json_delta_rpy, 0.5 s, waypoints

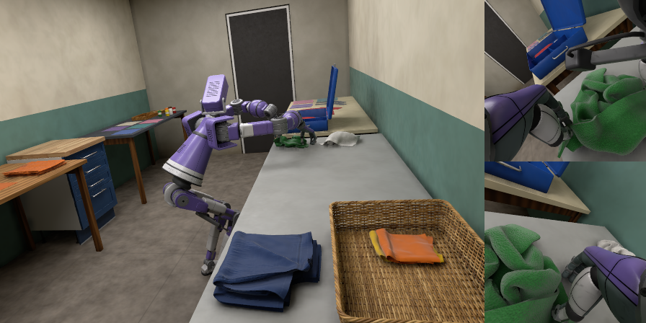R 708 -160 16, -5 1 -100, 100 -5 -5, 52, tips 15 14 125, 21 81 126, 4 81 125, -12 81 122. L 580 -21 76, 0 0 -100, -76 -65 0, 0, tips 16 -41 123, 21 -56 126, 4 -54 125, -12 -49 121. Base. Camera -724 -1953 608, 44 85 -28, 87 -49 -12

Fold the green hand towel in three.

{"right": {"position": {"x": 0.0, "y": 0.0, "z": -6.0}, "rotation": {"roll": 0.2, "pitch": 0.0, "yaw": 0.2}, "thumb": {"thumb_x": -1.0, "thumb_y": -1.0, "thumb_z": 0.0}, "index": {"index_x": -1.0, "index_y": -0.4, "index_z": -0.2}, "middle": {"middle_x": 0.0, "middle_y": 0.1, "middle_z": 0.0}, "ring": {"ring_x": 0.0, "ring_y": 0.2, "ring_z": 0.0}}, "left": {"position": {"x": 0.0, "y": -0.3, "z": 0.0}, "rotation": {"roll": 0.2, "pitch": -0.2, "yaw": -0.1}, "thumb": {"thumb_x": 1.5, "thumb_y": -15.2, "thumb_z": -6.1}, "index": {"index_x": -1.0, "index_y": 11.9, "index_z": -4.9}, "middle": {"middle_x": 0.1, "middle_y": 4.2, "middle_z": -2.6}, "ring": {"ring_x": 0.0, "ring_y": -0.9, "ring_z": 0.0}}, "base": {"forward": 0.1, "left": 0.1, "turn_left": 0.0}}
